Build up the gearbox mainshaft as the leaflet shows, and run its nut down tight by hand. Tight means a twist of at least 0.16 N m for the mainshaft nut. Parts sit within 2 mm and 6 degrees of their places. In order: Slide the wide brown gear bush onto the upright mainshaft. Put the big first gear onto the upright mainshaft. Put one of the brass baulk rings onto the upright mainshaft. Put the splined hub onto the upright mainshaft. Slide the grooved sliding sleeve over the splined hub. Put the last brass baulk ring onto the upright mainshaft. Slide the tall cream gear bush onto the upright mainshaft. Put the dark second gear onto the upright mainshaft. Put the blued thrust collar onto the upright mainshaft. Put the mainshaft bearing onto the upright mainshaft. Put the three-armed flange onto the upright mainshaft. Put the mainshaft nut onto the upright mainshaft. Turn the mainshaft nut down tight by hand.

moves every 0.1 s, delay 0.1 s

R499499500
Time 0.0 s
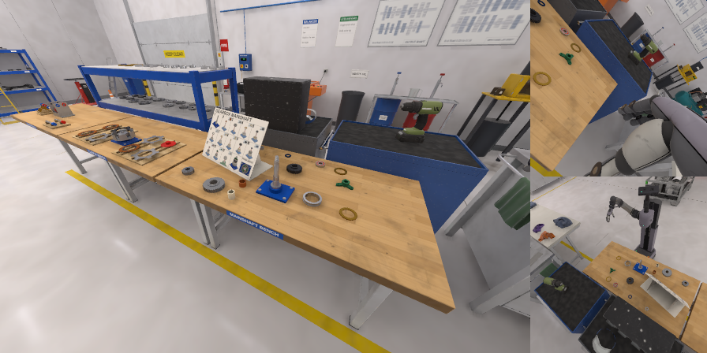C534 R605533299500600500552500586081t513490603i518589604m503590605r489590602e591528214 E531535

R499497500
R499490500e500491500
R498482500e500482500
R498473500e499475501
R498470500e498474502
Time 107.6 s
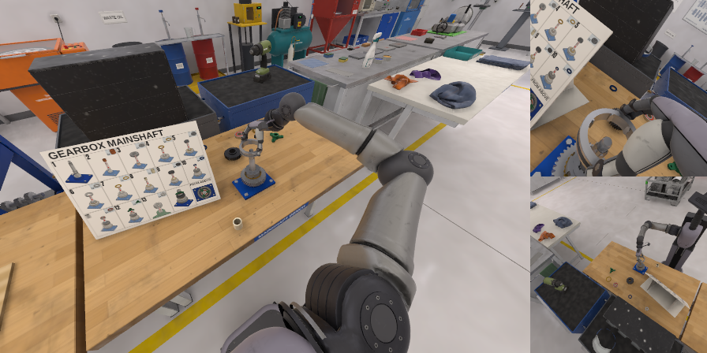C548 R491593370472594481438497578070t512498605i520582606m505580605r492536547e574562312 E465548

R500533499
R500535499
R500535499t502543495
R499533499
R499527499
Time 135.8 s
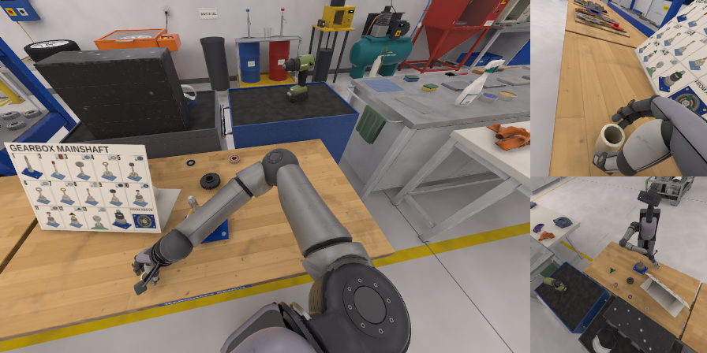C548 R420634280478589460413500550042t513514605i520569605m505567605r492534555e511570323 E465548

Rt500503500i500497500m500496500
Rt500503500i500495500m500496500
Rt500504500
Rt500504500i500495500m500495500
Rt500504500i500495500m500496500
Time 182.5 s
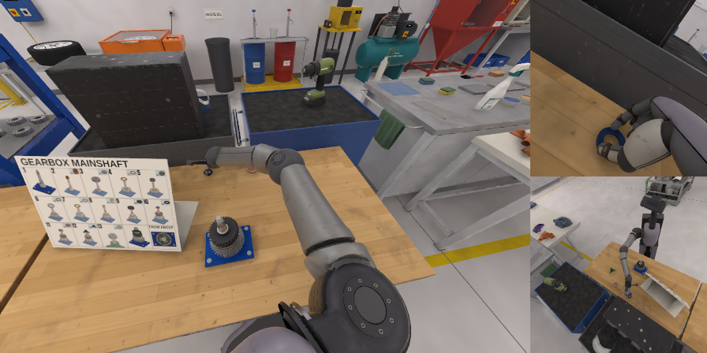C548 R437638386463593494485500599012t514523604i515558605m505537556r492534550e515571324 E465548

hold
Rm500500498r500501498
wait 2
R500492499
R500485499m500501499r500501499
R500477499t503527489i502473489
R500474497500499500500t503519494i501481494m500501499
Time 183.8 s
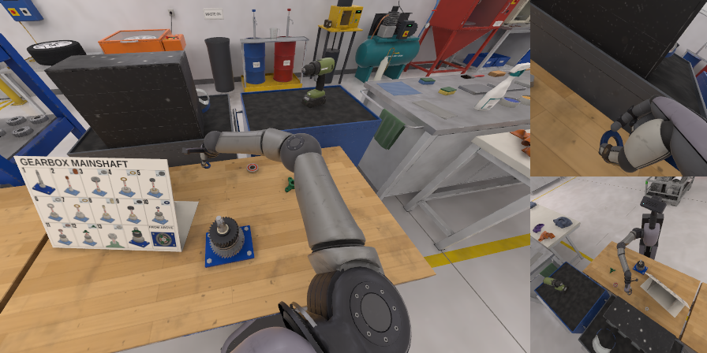C548 R439619381464593490472500596011t512524604i514556605m505538552r491537546e522561325 E465548

R505458464500479500500t502516495i501484495
R502460461500479500500t503520493i502481493
R500461460500479500500t503523491i502478491
R498465462500482500500t504526489i504475489
R497470465499486500500t504529487i505472487
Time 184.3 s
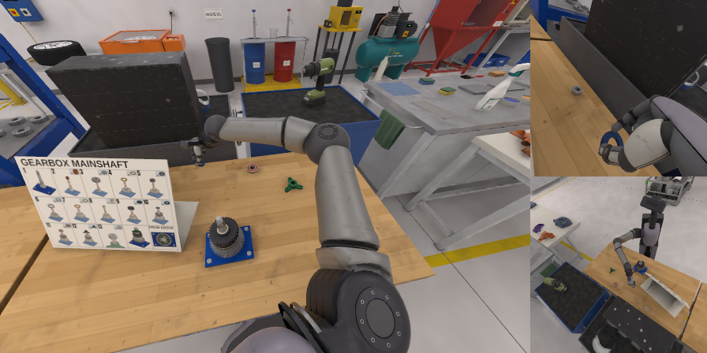C548 R440600363469593479441499581011t512523604i512556605m505538552r491537547e537553324 E465548

R497478472499491500500
R497484479t503523491i504479492
R499491488t501515495i502487495r500500499e502499500
Rt501511497i501490497
R500499498
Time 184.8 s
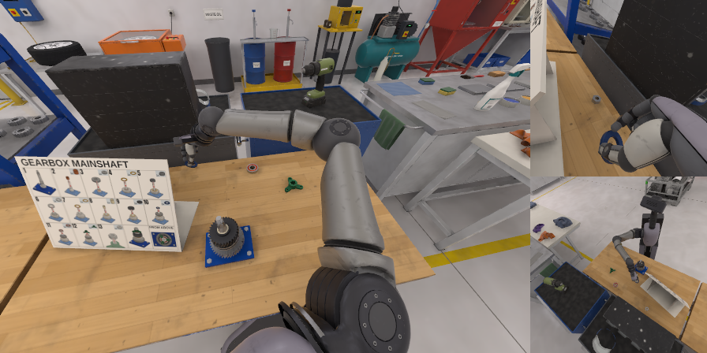C548 R439594355471593475435500576011t513524604i513557605m505538552r491537546e539551324 E465548

hold
hold
B499499500
B494493500
B484482500
B474470500
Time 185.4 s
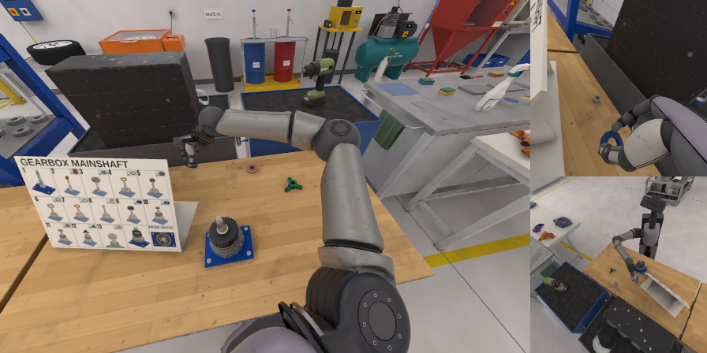C548 R440594355471593475435500576011t513524604i513557605m505538552r491537546e540551323 E465548

B468463500
B466461500
B469465500
B477473500
B488485500
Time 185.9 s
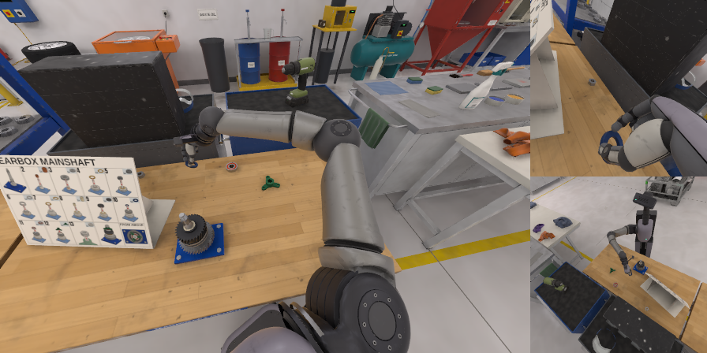C548 R439594355471592475435500576011t513524604i513557605m505538552r491537546e539551324 E465548

hold
hold
hold
hold
hold
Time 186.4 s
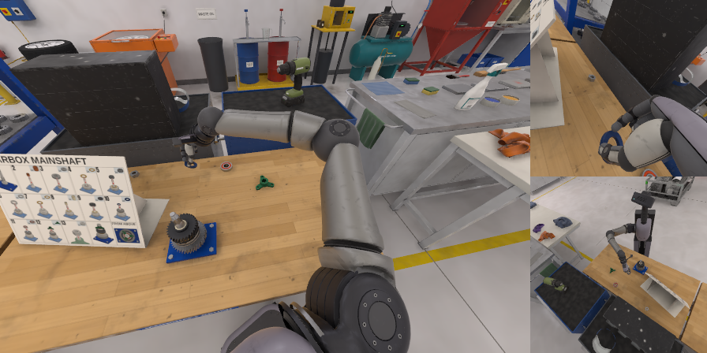C548 R439594355472593475435500576011t513524604i513557605m505538552r491537546e539551323 E465548

hold
hold
hold
R501496488
R502491475
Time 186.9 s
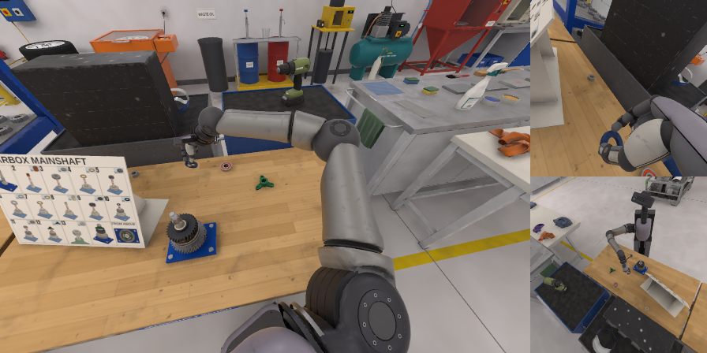C548 R439594355471593475435500576011t513524604i513557605m505538552r491537546e539551324 E465548

R503486459
R503484448
R504482442e513486493
R504482440
R504484440t501513496i501488496r500500501
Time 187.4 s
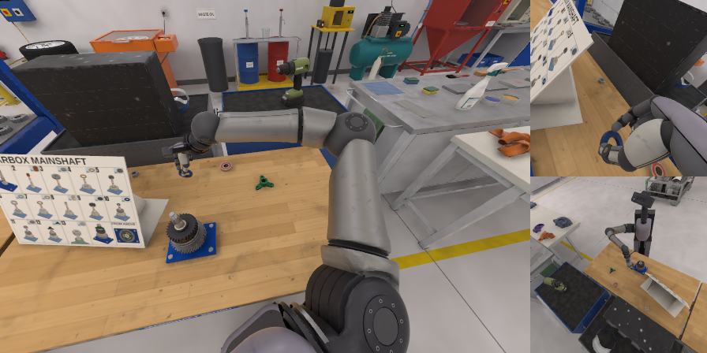C548 R441589338471593476435500576011t513524604i513557605m505538552r491537546e544546321 E465548

R504488441t502517494i502484495
R503496446t502520492i503481493
R502504454t503523491i504478492e497493497
R501509466500500500500t502521492i503479492
R500510477t501513496i500487496r500500499
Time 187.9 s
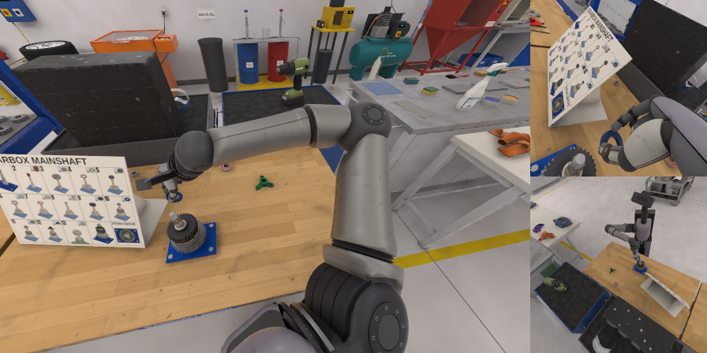C548 R442585313471593476435500576011t513524604i514557605m505538552r491537547e545540318 E465548

R500507487t502511497i499489497
hold
hold
hold
R499499499
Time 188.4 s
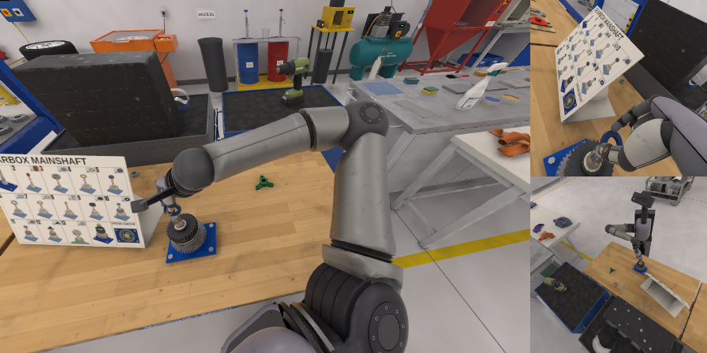C548 R443588307471593476435500576011t513524604i513557605m505538552r491537546e544539318 E465548

hold
hold
R499500499
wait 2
R497500498505500494500
R495500496510500488500
R492500494514500484500
R492501493515500483500
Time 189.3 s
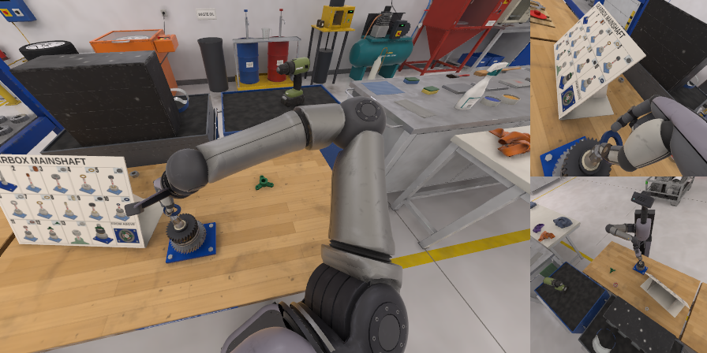C548 R442588307479596482435500576011t513524604i513557605m505538552r491537546e537534316 E465548

R493502493515500483500e464481488
R494502494515500484500
R494504494513500485500
R495507495511500488500
R497510497507500492500
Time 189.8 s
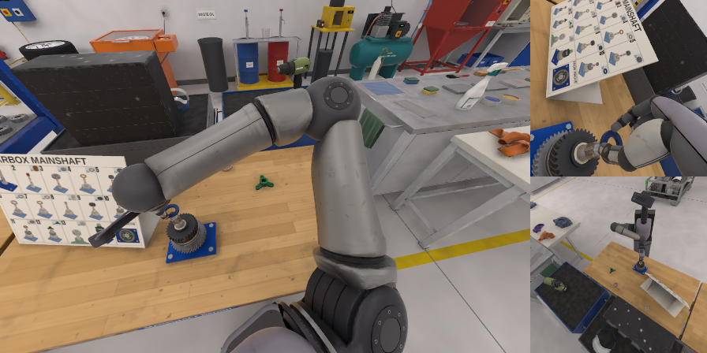C548 R440590305502600502435499576011t513524604i513557605m505538552r491537546e524528312 E465548

R499511498
R500508499
hold
hold
hold
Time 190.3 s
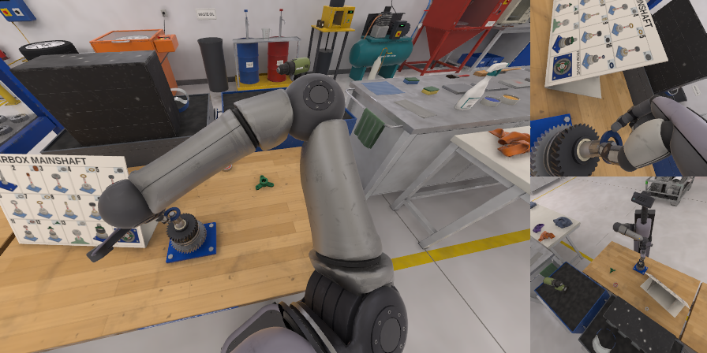C548 R440593305509599509435499576011t513524604i513557605m505538552r491537546e519527310 E465548

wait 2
R500500499
hold
R500502499
R500503499
R500505499
R500506499
R500506499
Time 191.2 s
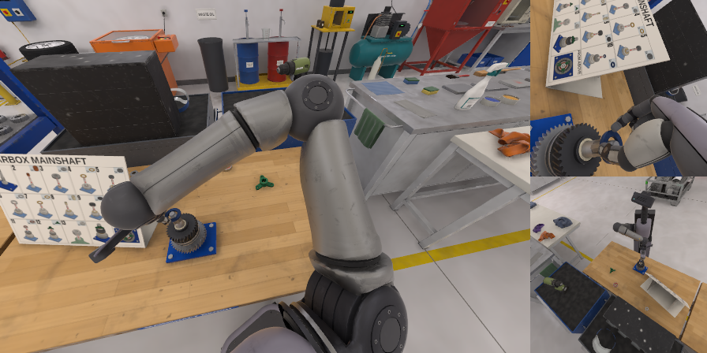C548 R440595305509599508435499576011t513524604i513557605m505538552r491537546e519527310 E465548

R500506499
R499506499
R499507499
R499507499
R500506499
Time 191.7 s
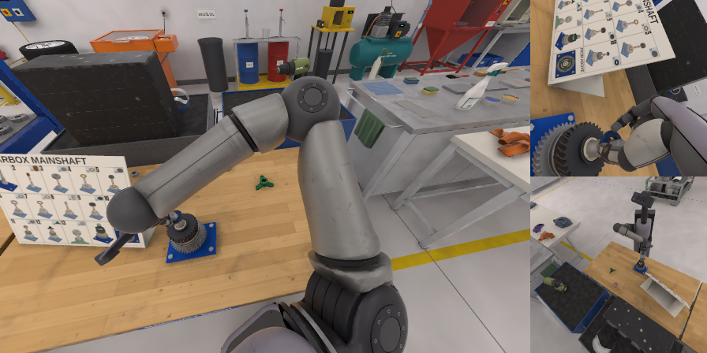C548 R440598305509599508435499576011t513524604i513556605m505538552r491537546e517528311 E465548

R500506499e499505504
R500506499
R499506499
R499506499
R499506499
